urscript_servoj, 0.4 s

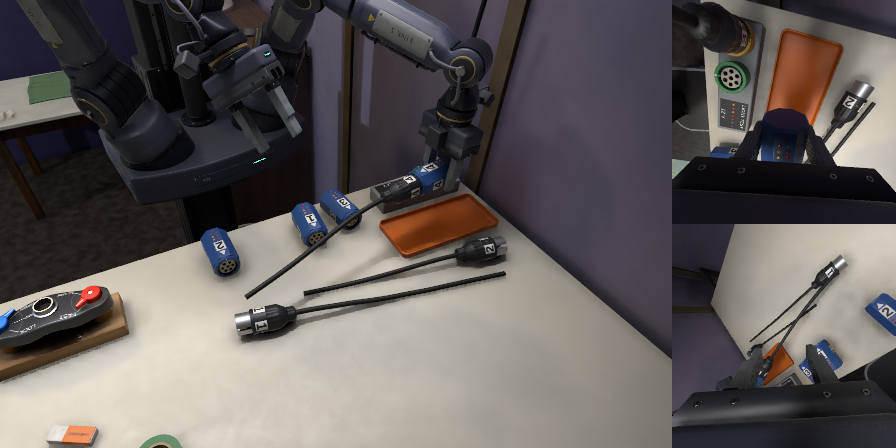R joints -28 14 2 102 -31 41 96, 500 -54 276, 54 21 -81, -63 -54 -56, 57. L joints -28 56 -63 68 -145 -75 -118, 582 248 120, 0 -8 -100, 100 -4 0, 50. Torso joints 464. Camera 1047 -342 646, -60 44 -67, 59 81 1
servoj([-0.4890, 0.2423, 0.0274, 1.7742, -0.5485, 0.7200, 1.6754]) # right
rq_move(123) # right
servoj([-0.4836, 0.9858, -1.1007, 1.1805, -2.5352, -1.3107, -2.0602]) # left
rq_move(138) # left
set_torso([0.464])

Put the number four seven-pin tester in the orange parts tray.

servoj([-0.4892, 0.2415, 0.0274, 1.7751, -0.5486, 0.7205, 1.6758]) # right
servoj([-0.3758, 1.0810, -1.1218, 1.0727, -2.4927, -1.3000, -2.2416]) # left
rq_move(161) # left
